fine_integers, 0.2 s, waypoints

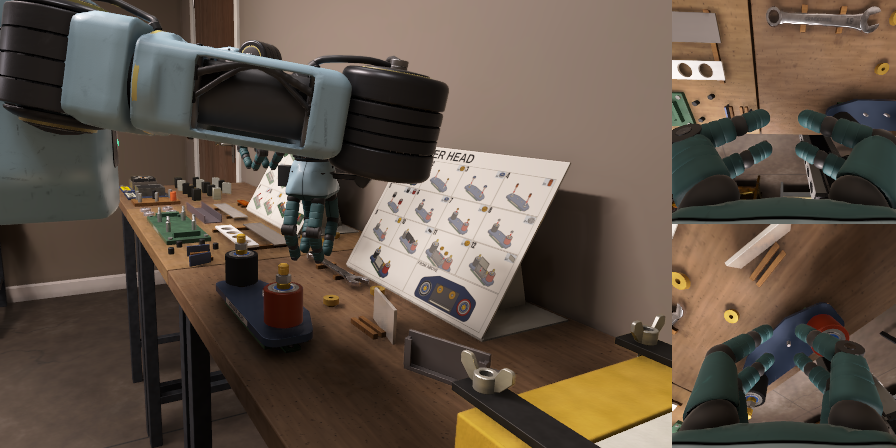R 388 -59 130, 1 1 -100, -71 -70 -1, 22, tips 18 -19 131, 19 19 131, -19 19 131, -19 -19 131. L 423 261 206, 0 -1 -100, 2 -100 1, 24, tips 19 20 109, 19 -20 109, -19 -19 109, -19 20 109. Base. Camera 62 -745 334, 46 86 -21, 88 -47 3
38768,-5874,12997,-28873,12065,-6,2176,1827,-1878,13133,1857,1918,13141,-1857,1908,13121,-1857,-1924,13148,42279,26138,20561,31330,250,6,2366,1861,1985,10918,1857,-2000,10940,-1857,-1948,10910,-1857,1954,10934,0,0,0

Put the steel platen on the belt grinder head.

41696,-12456,11654,-28207,13713,-102,2161,1827,-1885,13130,1857,1931,13136,-1857,1859,13118,-1857,-1955,13154,42282,26118,20547,31348,249,8,2394,1860,2013,10917,1857,-2024,10926,-1857,-1940,10920,-1857,1947,10943,-1,-4,-1
